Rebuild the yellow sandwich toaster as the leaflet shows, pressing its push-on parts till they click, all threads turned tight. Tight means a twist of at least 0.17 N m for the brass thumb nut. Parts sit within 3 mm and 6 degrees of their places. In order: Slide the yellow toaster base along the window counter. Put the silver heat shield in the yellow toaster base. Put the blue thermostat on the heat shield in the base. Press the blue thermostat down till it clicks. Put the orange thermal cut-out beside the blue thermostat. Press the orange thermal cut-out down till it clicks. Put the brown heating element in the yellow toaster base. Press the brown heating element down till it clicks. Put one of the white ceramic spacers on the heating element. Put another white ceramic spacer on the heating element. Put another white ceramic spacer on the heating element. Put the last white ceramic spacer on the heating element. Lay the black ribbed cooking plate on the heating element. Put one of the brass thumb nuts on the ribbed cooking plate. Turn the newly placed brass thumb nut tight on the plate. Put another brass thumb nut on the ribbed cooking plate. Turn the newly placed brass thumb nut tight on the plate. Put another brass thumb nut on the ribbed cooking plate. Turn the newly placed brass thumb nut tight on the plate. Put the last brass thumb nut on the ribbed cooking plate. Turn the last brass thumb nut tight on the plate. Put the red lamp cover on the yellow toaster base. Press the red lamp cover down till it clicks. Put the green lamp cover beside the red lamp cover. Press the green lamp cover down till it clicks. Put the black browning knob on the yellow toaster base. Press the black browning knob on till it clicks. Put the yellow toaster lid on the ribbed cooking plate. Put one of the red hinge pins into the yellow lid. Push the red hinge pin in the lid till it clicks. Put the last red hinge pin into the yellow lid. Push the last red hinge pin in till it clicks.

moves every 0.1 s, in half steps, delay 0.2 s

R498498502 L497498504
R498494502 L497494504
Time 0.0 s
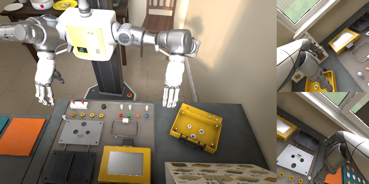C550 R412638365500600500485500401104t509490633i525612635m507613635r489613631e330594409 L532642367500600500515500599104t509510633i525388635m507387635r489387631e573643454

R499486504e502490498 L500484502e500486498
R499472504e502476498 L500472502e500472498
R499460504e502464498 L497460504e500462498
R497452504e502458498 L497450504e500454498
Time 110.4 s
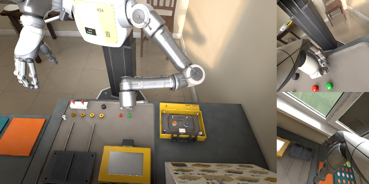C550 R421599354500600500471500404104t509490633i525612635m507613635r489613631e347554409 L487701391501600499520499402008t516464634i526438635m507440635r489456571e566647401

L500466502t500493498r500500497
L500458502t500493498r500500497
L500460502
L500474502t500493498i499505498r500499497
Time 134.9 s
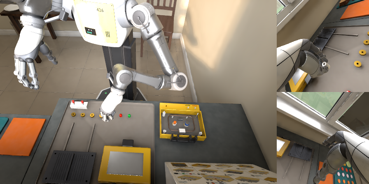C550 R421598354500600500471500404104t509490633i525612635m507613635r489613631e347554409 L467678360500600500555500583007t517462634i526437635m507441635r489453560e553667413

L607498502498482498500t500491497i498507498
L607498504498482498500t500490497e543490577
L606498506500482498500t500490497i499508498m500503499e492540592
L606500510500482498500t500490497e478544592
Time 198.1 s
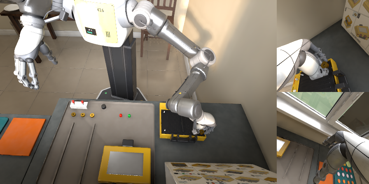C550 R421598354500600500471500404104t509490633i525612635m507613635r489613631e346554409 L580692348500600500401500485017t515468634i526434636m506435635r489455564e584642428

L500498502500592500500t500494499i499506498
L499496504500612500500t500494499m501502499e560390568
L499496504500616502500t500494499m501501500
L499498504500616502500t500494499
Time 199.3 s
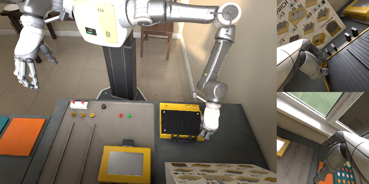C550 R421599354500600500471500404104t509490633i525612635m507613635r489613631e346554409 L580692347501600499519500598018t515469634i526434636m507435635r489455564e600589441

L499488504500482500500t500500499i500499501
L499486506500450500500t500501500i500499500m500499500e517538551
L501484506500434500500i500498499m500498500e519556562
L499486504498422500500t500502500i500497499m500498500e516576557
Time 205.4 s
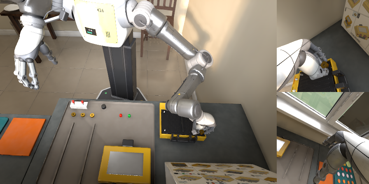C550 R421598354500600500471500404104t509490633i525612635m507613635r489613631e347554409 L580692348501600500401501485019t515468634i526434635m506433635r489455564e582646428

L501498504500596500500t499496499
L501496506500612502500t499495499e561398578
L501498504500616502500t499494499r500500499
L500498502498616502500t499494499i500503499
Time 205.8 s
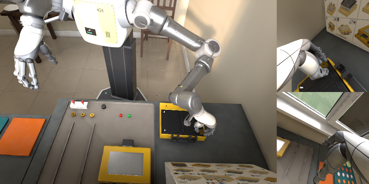C550 R421599354500600500471500404104t509490633i525612635m507613635r489613631e347554409 L580693347501600501406501534018t515469634i526433635m506434635r489456565e591634435

L498496502498616502500t499495499r500499499e529398551
L500498502498616502500t499495499r500499499
L500496502498608502500t499495499
L499496504498588502500t499495499
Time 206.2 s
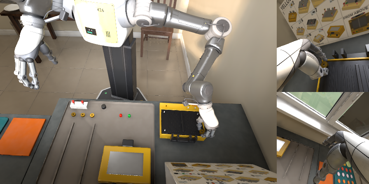C550 R421598354500600500471500404104t509490633i525612635m507613635r489613631e347554409 L580693347501600501464500593017t516467634i526433635m506435635r489455564e600612449

L498498502498568502500t499496499m501502499
L498498502500562502500t499496499
L502496502500548502500t499498499i500501500m500501499
L504492503498522500500t500499500i500499500m499500500
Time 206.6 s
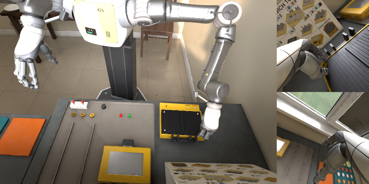C550 R421598354500600500471500404104t509490633i525612635m507613635r489613631e346554409 L580693347500600500531500595017t516468634i526435635m507434635r489455564e598585437

L499490504500494500500t500499500i500498500
L497488506500466500500t500499500i500498500m500498501e516538543
L499486506498448500500t500500499m500498500e521556564
L501486504498442500500i500498500m500498500e517570561
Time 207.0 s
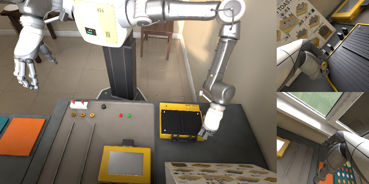C550 R421599354500600500471500404104t509490633i525612635m507613635r489613631e346553409 L580692347500600500530500595020t515469634i526433635m506434635r489455564e598584437

L500490502500432500500t500503500i500497500m500497500e512588552
L498494502500410500500t500502500m500496500r500501502e504608541
L497496504500394498500i500498500m501496500r500501504
L496496501500386498500r500501505
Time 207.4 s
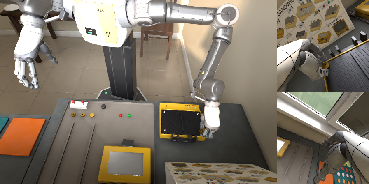C550 R421599354500600500471500404104t509490633i525612635m507613635r489613631e346554409 L581690348500600500486500599024t515470634i526430635m506431635r489455564e601596447

L496498501500384498500i499499500r500501505e475600442
L496498501500384498500
L496500501502386498500
L494506501502386498500r500500501e448580405
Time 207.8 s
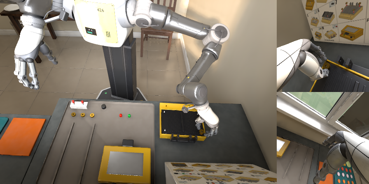C550 R421599354500600500471500404104t509490633i525612635m507613635r489613631e347554409 L581690348499600499411500546027t515471634i526428635m507428635r489456570e596623440

L494508501502408498500t500499500i500502500m500503500e463528413
L496506501503454496500t500497500i500504500m500505500e484494445
L500504502502488498500e498484475
L499502504t500497500i500504500m500505500e502484486
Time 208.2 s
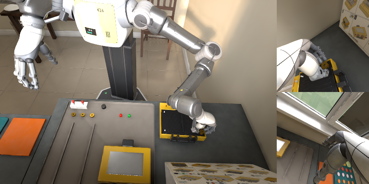C550 R421599354500600500471500404104t509490633i525612635m507613635r489613631e347553409 L580692347500600499401500487025t515470634i525429635m507429635r489457571e589633428

Lt500502500i500504500m500505500e502484488
L500498502502500500500m500501500e502484488
L500498502500520500500t500497500i500500499m500501499e514458498
L500498502500564500500t500495499i500500499m500502498r500500497
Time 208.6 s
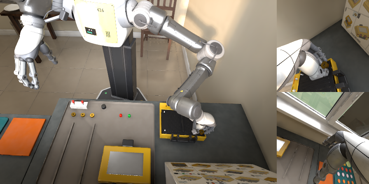C550 R421598354500600500471500404104t509490633i525612635m507613635r489613631e347553409 L580692348501600500401501485020t515470634i526433635m507434636r489456571e590629425

L499496504500600500500t500495499m500502499
L499496504500614500500t500495499i500501500m500502499r500500497
L500496502498616502500t500495499r500500497
L500496502498616502500t500496499i499502500r500500497
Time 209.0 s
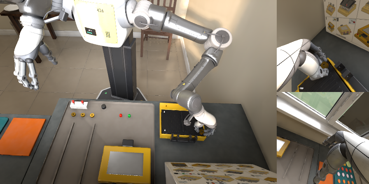C550 R421599354500600500471500404104t509490633i525612635m507613635r489613631e347554409 L581693348501600500407501536019t515469634i526433635m507435635r489456569e595616430

L500496502500616502500t500496499m500501500r500499497
L498496502500616502500t500496499
L498496502498616502500t500496499i500503499r500499498
L500496502498616502500t500496499
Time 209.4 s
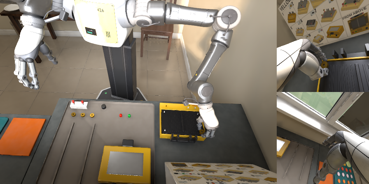C550 R421598354500600500471500404104t509490633i525612635m507613635r489613631e347554409 L580693347501600501476499597018t516468634i525433635m507435635r489456565e600591440

L499494504498596502500t500498500i500501500m500501500
L499492504498550502500t500499500i500499500m500501500r500500501
L500488502500494502500t500501500m500499500
L499484504500442502500i500499500
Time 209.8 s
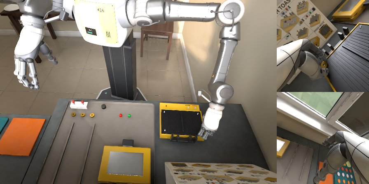C550 R421599354500600500471500404104t509490633i525612635m507613635r489613631e346554409 L580692347500600499538500593019t515468634i526433635m507434635r489455563e598585436

L499482506500408500500t500501500i500498500m500498500e508514528
L499486506500390498500m500498500e506526513
L498492502498384498500i499498500m500498500e502548490
L498498502498384498500i500497500m500496500r500501503
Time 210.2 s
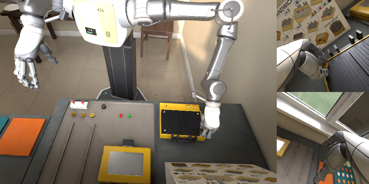C550 R421598354500600500471500404104t509490633i525612635m507613635r489613631e346554409 L581690347500600500492500600022t515470634i526431635m507433635r489455565e599585440

L500496502500386498500m500496500r500501505
L497496504502386498500r500501505
L495498503502384498500e473620441
L495504503502384498500r500500502
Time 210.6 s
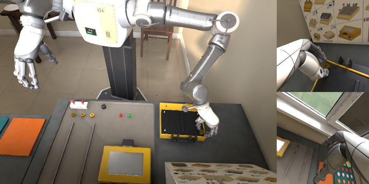C550 R421599354500600500471500404104t509490633i525612635m507613635r489613631e347554409 L581690347499600499420500560026t515470634i525428635m507429635r489456568e599599437

L494508501502400498500t500498500i500501500m500502500
L494508501502444498500t501496500i500503500m500505500
L496506501t500500501
Lt500501500i500504500m500505500
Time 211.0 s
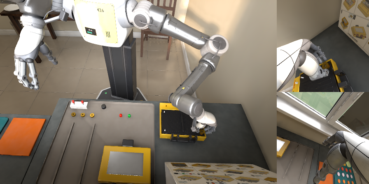C550 R421599354500600500471500404104t509490633i525612635m507613635r489613631e347554409 L580692347499600500401499486023t515469634i526429635m507430635r489456571e591624424

L499500504500500498500i500504500m500505500
Lm500499500
Li500504501
Lt500499500i500499500m500501500
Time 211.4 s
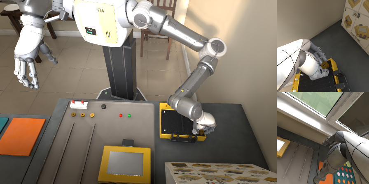C550 R421598354500600500471500404104t509490633i525612635m507613635r489613631e346553409 L581692348501600500401501485021t515470634i526433635m507434636r489456571e591625424

Lt500495499i500501499m500504499r500500499
Lr500500497
L498496502m500504499e489534504
Lr500500497e480562511
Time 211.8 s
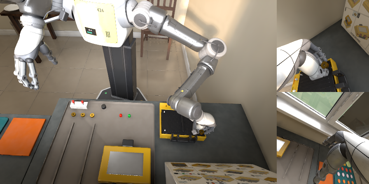C550 R421599354500600500471500404104t509490633i525612635m507613635r489613631e346554409 L580693348501600500401501485019t515469634i526433635m507434636r489456570e590625424

Li499502500r500499497e474572512
Lt500496499e470572512
Lt500495499m500504498r500499498e473556506
Lt500495499
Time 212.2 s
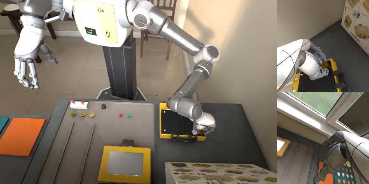C550 R421599354500600500471500404104t509490633i525612635m507613635r489613631e347554409 L580692348500600500401500485019t515469634i526434635m507434636r489456566e587635426

Lt500495499r500500499
Lt500497500
hold
Lt500497499
L500498502500524500500t500496499e523464510
L500498502500568500500e551420538
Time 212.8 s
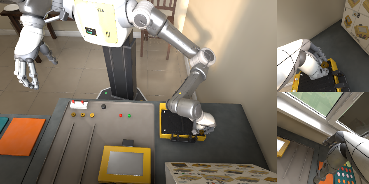C550 R421598354500600500471500404104t509490633i525612635m507613635r489613631e347554409 L580692348501600500401501485019t515469634i525434635m507434636r489455565e584642428

L501496504500602500500
L501496504500614502500e553398575
L499498504498616502500t500495499m500502500
L498496502498616502500t500494499i500503499m500502500e532400557
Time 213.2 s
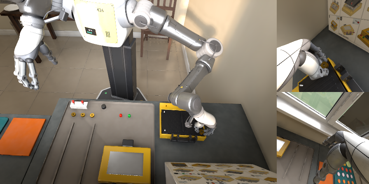C550 R421598354500600500471500404104t509490633i525612635m507613635r489613631e347553409 L581692348501600501408501538018t515469634i525434635m507436635r489455565e596623439

L498496502498616502500t500494499
L498498502498616502500t500495499i500504499r500500499e512398512
L499496504498606502500t500495499
L497498504498588502500
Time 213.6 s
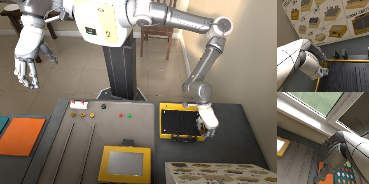C550 R421598354500600500471500404104t509490633i525612635m507613635r489613631e346554409 L581693347501600501458500591017t516468634i526433635m507436635r489455565e600607447

L496498501500578502500t500496499m500503499
L499496504500562502500t500497499i500502499m500502499
L501492504500532502500t500499500i500499500m500501500
L499490504500500500500t500499500i500498500m500499500
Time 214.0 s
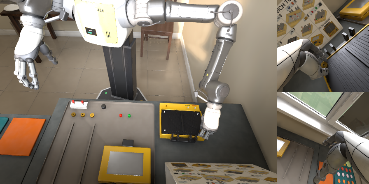C550 R421598354500600500471500404104t509490633i525612635m507613635r489613631e346554409 L580693347500600500532500595017t515468634i526434635m507435636r489455564e597583434

L499488504500466500500t500501500i500498500m500499500
L499486506498444500500m500498500e520548558
L501484506498434500500i500498501m500498500e517560559
L500488502498416500500t500503500i500496501m500496500e513582548
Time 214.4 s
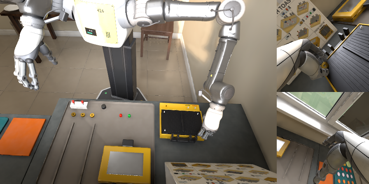C550 R421599354500600500471500404104t509490633i525612635m507613635r489613631e346554409 L580692347500600500529500596020t515470635i526433635m507435636r489455564e598584437

L500494502500398500500t500502500i500496500m500497500
L498496500500386498500t500501500m500497500r500500502
L498496502500384498500m500497500r500501504
L496496501500386498500r500501506e473596435
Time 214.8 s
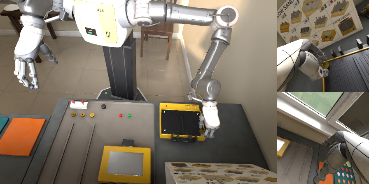C550 R421599354500600500471500404104t509490633i525612635m507613635r489613631e346554409 L581690348499600500469500595026t515471634i526429636m507430636r489455564e601600447

L496498501500386498500r500501505
L496500501502384498500
L493508503502388498500t500499500i499502500m500502499r500500502e452568406
L493508503502424498500t501495500i499505500m500506499e471520427
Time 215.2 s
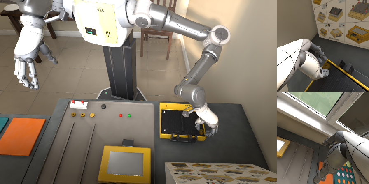C550 R421598354500600500471500404104t509490633i525612635m507613635r489613631e347554409 L581690348499600499404500529028t515471634i526427635m507427636r489457570e593627434

L500504502503470496500i500505500e487500464
L499504504t501496500i500505500m500505500
L499500504t500501500i500505500m500505500e500490488
Lt500501500i500503500m500499500e502482486
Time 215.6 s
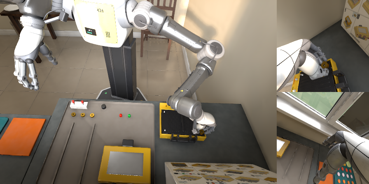C550 R421599354500600500471500404104t509490633i525612635m507613635r489613631e347554409 L580692347500600500401500485020t515468634i525432636m507432635r489456571e590629425

Lt501495499i500502499m500501499r500500499e503480490
L498498500500536500500t501491498m500501499r500500497
L500498502500582502500t501493498
L501496504500608500500m500503499r500500497
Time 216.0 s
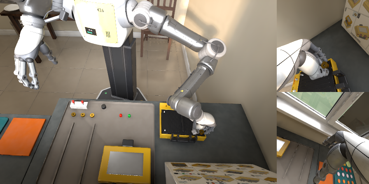C550 R421598354500600500471500404104t509490633i525612635m507613635r489613631e347553409 L580692348501600500401501485020t515469635i526434636m507433635r489456571e590625424

L501496504498616500500i499502500r500500497
L501496504498618500500t501493499
L501496504500616500500t501493499r500499497
L502496502500616502500t501493499
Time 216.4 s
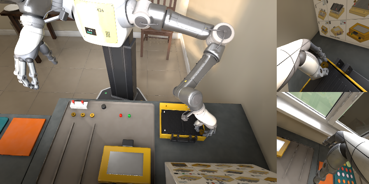C550 R421598354500600500471500404104t509490633i525612635m507613635r489613631e347554409 L580693347501600500421501562018t515468634i526434636m507433635r489456567e599602437

L500498502500616502500i500503499
L500498502498616502500
L500498502498614502500t500494499m500501500
L500494502500578502500t500498500i499501500
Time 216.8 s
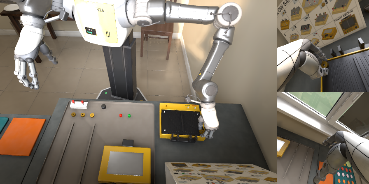C550 R421598354500600500471500404104t509490633i525612635m507613635r489613631e347554409 L580693347501600500495500600018t516467634i526433636m507434635r489455564e599587439

L501492504t500500499i499500500m500499500
L499486504500472502500t500501500
L499482504498424500500i500499500m500499500e510512538
L499484506498398500500t500501500i500498500m500498500e510522530
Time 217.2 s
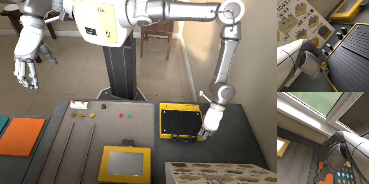C550 R421599354500600500471500404104t509490633i525612635m507613635r489613631e346554409 L580692347500600500539500592019t515469635i525433636m507434635r489455564e598583434

L500488502498388500500t500502500i500497500m500497500
L498494502500386498500i500495500m500496500r500501502
L498498502500386498500r500501505
L498496502500386498500i500498500m500498501r500501505
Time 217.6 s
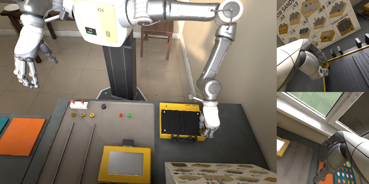C550 R421598354500600500471500404104t509490633i525612635m507613635r489613631e346553409 L581690347499600499473500596023t515470634i525431636m507432635r489455564e599588440

L497496504500384498500m500499500r500500504e480616448
L495500505502384498500i500501499m500499500
L493504503502386498500t500498500i500503500m500501500r500500502e455616426
L492508501502416498500t501495500i501506500m500504500
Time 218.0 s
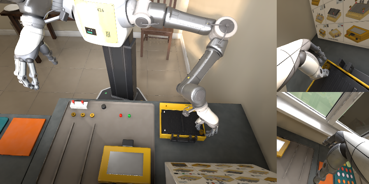C550 R421598354500600500471500404104t509490633i525612635m507613635r489613631e347554409 L581690348499600499406500533027t515471634i525427636m507428635r489457570e596614431

L494508499502462498500t501494500m500505500
L498506502t501494500i500507500m500505500
Lt500501500i500507500m499500500
L499498504500500498500t500498499i500502499m500501499
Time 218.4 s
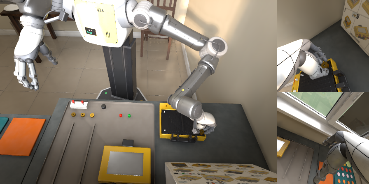C550 R421599354500600500471500404104t509490633i525612635m507613635r489613631e347554409 L580692347500600500401500486020t515468635i526432636m507431635r489457571e591624424

Lt501493498i499503498m500503499r500500498
Lt501490498m500503499r500500497
Lt501492498r500500497
Lt501494499r500500497
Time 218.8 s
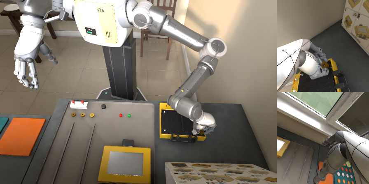C550 R421598354500600500471500404104t509490633i525612635m507613635r489613631e346553409 L580692348501600500401501485018t515468635i526435636m507433635r489457571e591625423

Lr500500497e494520501
Lr500499498e486548510
Lr500499498e478568513
Le472572512
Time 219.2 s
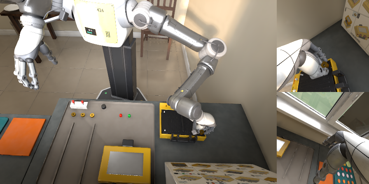C550 R421599354500600500471500404104t509490633i525612635m507613635r489613631e347554409 L580692347501600500401501485018t516467635i526434636m506433635r490457567e590626424

Le468570509
Lt501492498
Lt501492498r500499499e488518498
Lt501493498
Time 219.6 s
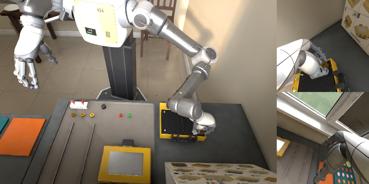C550 R421599354500600500471500404104t509490633i525612635m507613635r489613631e347554409 L580692348500600500401500485018t516467635i526434636m506433635r489456565e585642427

Lt501493498
Lt501493498
L500498502500504500500t501493498
L500498502500542500500t501493498e537442520
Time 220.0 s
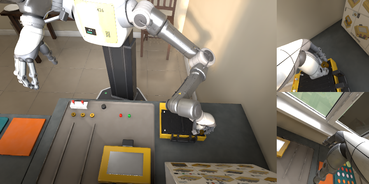C550 R421599354500600500471500404104t509490633i525612635m507613635r489613631e347553409 L580692347501600500401501485017t516467634i526434636m506433635r489455564e584643428

L502498502500586500500t500494499
L501498506500608500500t500494499e562394570
L501498506500614502500t501493499i500502500
L499498504500616502500t501492498
